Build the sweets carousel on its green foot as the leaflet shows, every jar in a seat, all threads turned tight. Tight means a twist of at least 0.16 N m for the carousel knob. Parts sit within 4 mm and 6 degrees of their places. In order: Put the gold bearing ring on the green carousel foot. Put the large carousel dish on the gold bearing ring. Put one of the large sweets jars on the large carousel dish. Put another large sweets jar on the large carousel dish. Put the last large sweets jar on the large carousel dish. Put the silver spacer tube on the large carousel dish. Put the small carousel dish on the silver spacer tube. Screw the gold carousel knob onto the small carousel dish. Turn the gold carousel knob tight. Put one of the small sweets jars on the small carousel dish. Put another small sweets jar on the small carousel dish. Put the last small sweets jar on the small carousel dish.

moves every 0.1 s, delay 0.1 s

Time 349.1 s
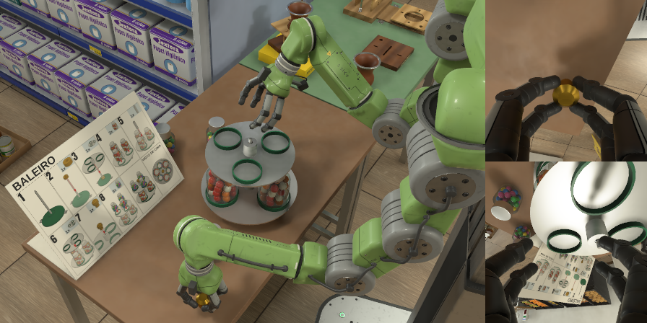C547 R504730510453586483534500406080t519452646i518548647m482547646r482453647e592722489 L475780404499600500593501464013t519515646i518485645m482488645r482512645e551726392

R484513557504473494500 L513459544500501499500t500490496i500516494m500512495r500487495
R481523552505475495500 L514459546501501499500i500516493r500487495
R482531544506479495500 L513458546t499489496i500517493m500512495r500487495
R485537536507484495500 L513458545
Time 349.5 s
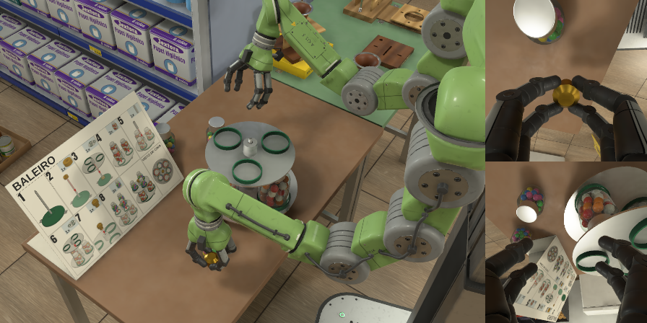C547 R497737534470591472566499425079t519452646i518548647m482547646r482453647e575711506 L480764423500600501593501463012t519514645i518486645m482489644r482510645e551724396

R490536525506488496500 L513458545
R495528515505492498500 L513458544
R498517508504496500500 L513457545500500500500
R500507502 L514457545500499500500
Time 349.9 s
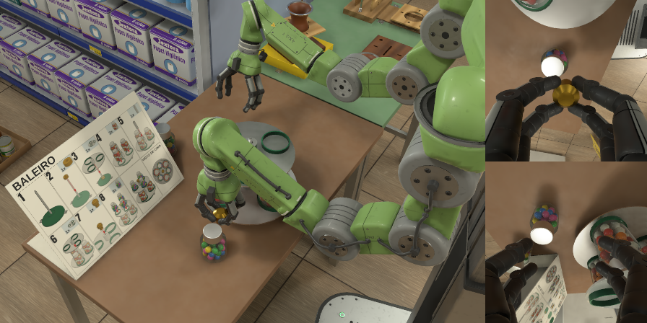C547 R493751544480594473578498437079t519452646i518548647m482547646r482453647e566707514 L485746442500600501593500463012t519514645i518486645m482489644r482510645e548714404

L514459546500499500500
R501499498501500500500 L514462548499499500500
L515469551
R500500499 L517478553500499500500
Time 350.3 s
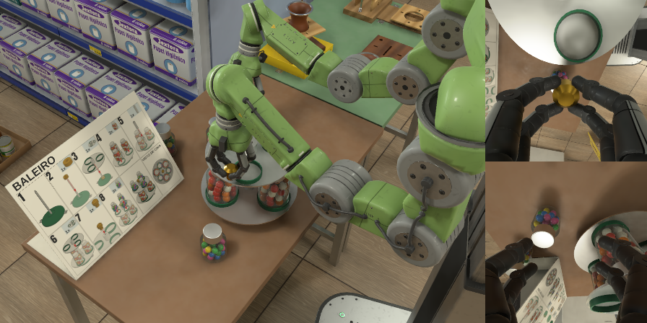C547 R494752544480594474578500437079t519452646i518548647m482547646r482453647e566707514 L491730463500600498593500464012t519514645i518486645m482489644r482510645e546697414

Re499501500 L519488554e499473528
L520497552e501481527
Re498501501 L519503544503500500500e500496525
L514506531
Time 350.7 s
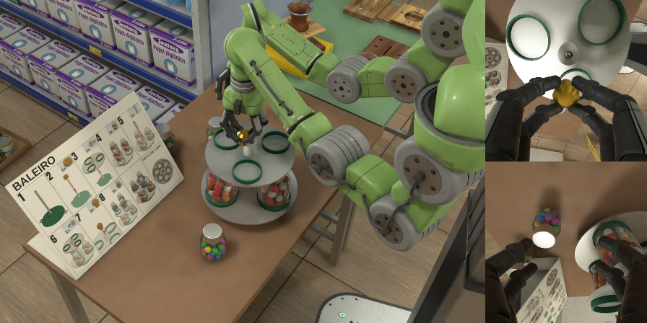C547 R493752545480594474578500437079t519452646i518548647m482547646r482453647e566708514 L499727486500600498594499465012t519514645i518486645m482489644r482510645e545686427

L508503517502501501500i500518492m500511496
L503502505
hold
hold
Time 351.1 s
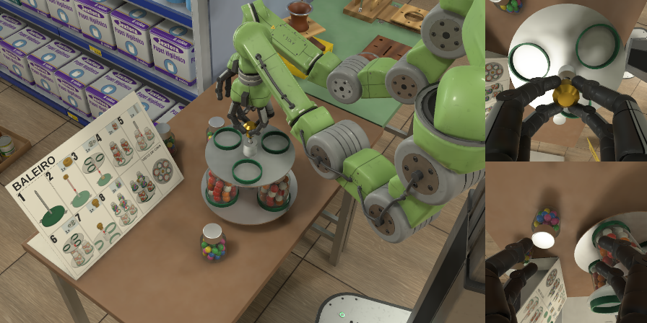C547 R493752545480594474578500437079t519452646i518548647m482547646r482453647e566708514 L502728493499600499593500464012t519514645i518486645m482489644r482510645e545687432

L501499498501500500500
hold
hold
hold
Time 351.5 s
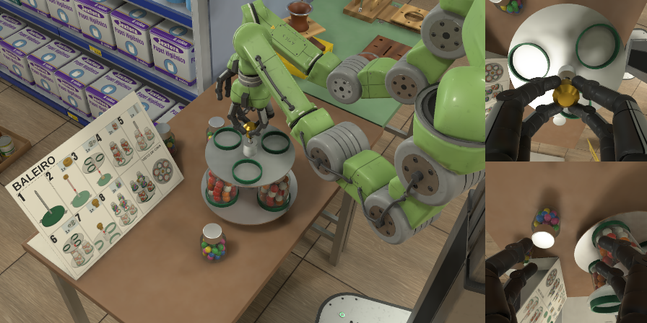C547 R493752545480594474578500437079t519452646i518548647m482547646r482453647e566708514 L502728493500600500593500464012t519514645i518486645m482489645r482510645e545688432

hold
R500498498 L500499497
Li501518492m501510496r501488495
hold
R501499498
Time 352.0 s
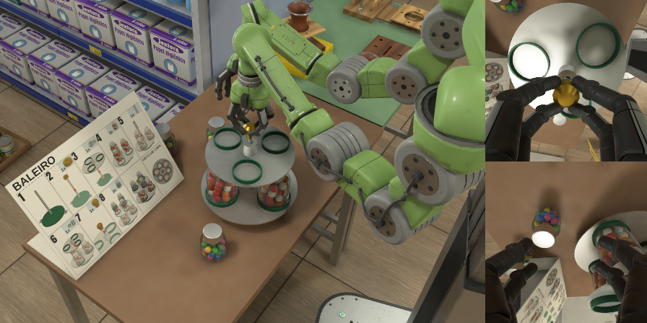C547 R493752544480594474578500437079t519452646i518548647m482547646r482453647e566708514 L502728492500600500593500464012t519514645i518486645m482489645r482510645e545688431

hold
hold
L501501498
L502503498
L502503498
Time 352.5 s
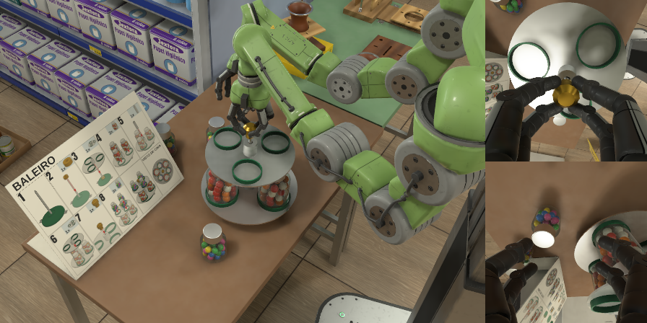C547 R493752544480594474578500437079t519452646i518548647m482547646r482453647e566708514 L502729492500600500593500464012t519514645i518486645m482489645r482510645e545688431

L501502499
L501503499
L501504498
L501505498
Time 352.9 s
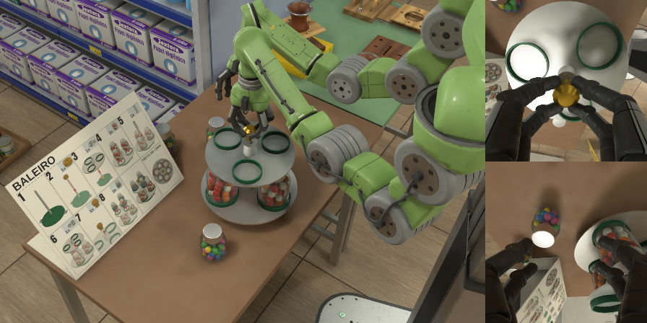C547 R493752544480594474578500437079t519452646i518548647m482547646r482453647e566708514 L502731492499600500593500464012t519514645i518486645m482489645r482510645e546689431

L501504498
L501502498
hold
hold
L501500499500508500500t499488495i501518492m501510496r501489496
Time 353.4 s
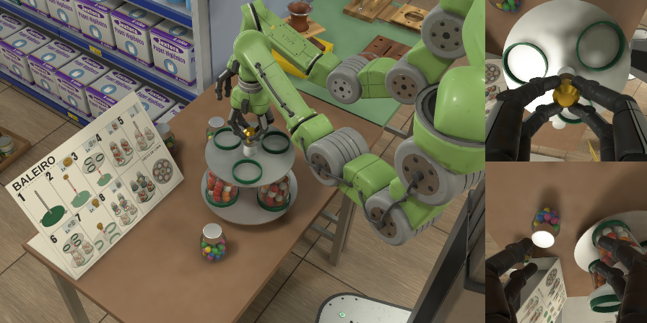C547 R493752544480594474578500437079t519452646i518548647m482547646r482453647e566708514 L502733492499600500593500464012t519514645i518486645m482489645r482510645e546691431

L501500499500528500500
L501500499500545500500
L501500499500552500500i501519492m501510496r501488495
L501499498500553500500
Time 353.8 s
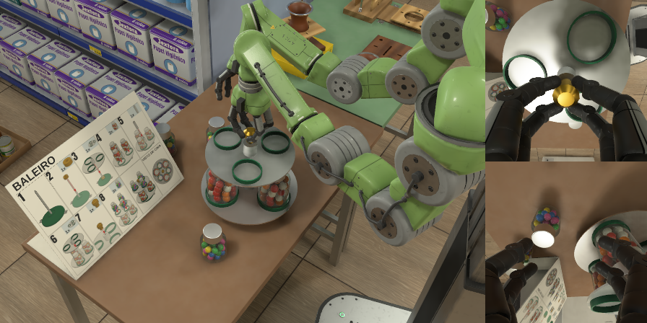C547 R493752544480594474578500437079t519452646i518548647m482547646r482453647e566708514 L502733492500600500575500433011t519514645i518486645m482489645r482510645e546689431

L501499498500553500500
L501500498500553500500
L501500498500553500500i501519491m501511496r501489495
L502500498500553500500
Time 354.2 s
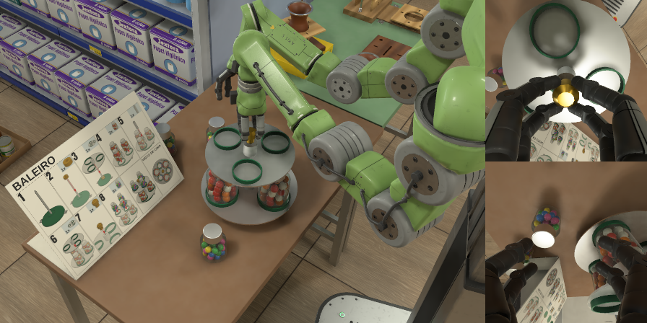C547 R493752544480594474578500437079t519452646i518548647m482547646r482453647e566708514 L502733492500600500506500400011t519513645i518486645m482489645r482510645e546686430

L502500498500553500500
L502500498500553500500
L502500497499553500500
L502500497499553500500
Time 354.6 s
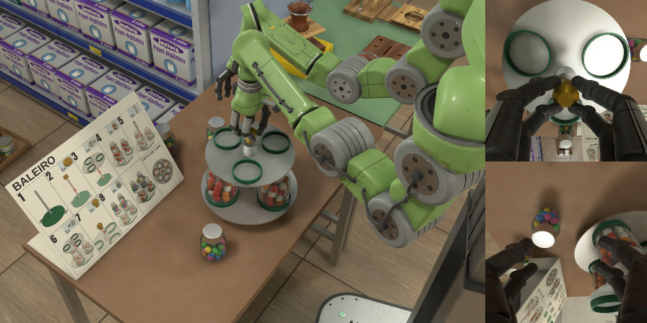C547 R493752544480594474578500437079t519452646i518548647m482547646r482453647e566708514 L502733492500600500433500425011t519513645i518486645m482489645r482510645e547682429

L501500497500553500500
L501500497500552500500i501519491m501510496r501489496
L501500497500553500500i501519491m501510496r501489496
L501500497500553500500i501519491m501510496r501489495
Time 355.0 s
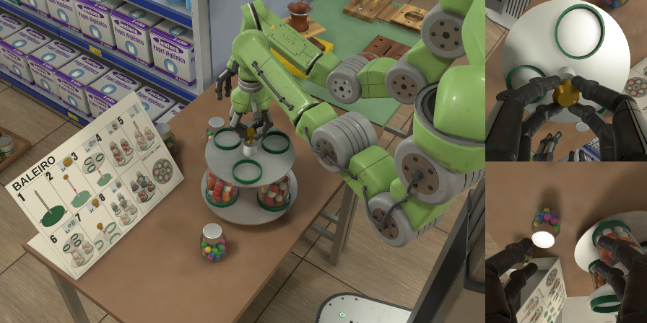C547 R493752544480594474578500437079t519452646i518548647m482547646r482453647e566708514 L502733493500600500400500494011t519513645i518486645m482489645r482510645e547679429

L501501497500553500500i501519491m501510496r501488495
L500500497500553500500i501519491m501510496r501488495
L500500497500553500500i501519491m501510496r501489495
L500500497500552501500i501519491m501510496r501489495
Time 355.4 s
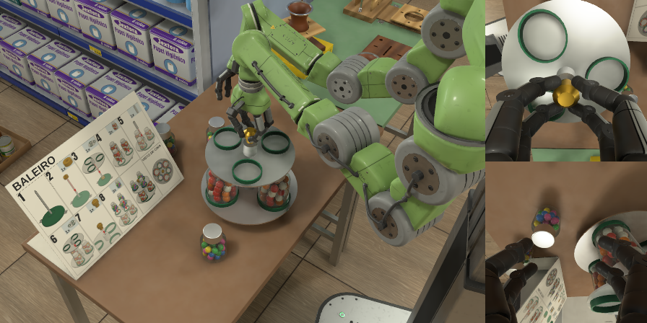C547 R493752544480594474578500437079t519452646i518548647m482547646r482453647e566708514 L503733493500600500425500567011t519513645i518486645m482489645r482510645e547675429

L500500497500553501500i501519491m501510496r501489495
L500500497500553500500i501519491m501510496r501489495
L499500497500553500500i501519491m501510496r501489495
L500500498500553500500i501519491m501510496r501489495
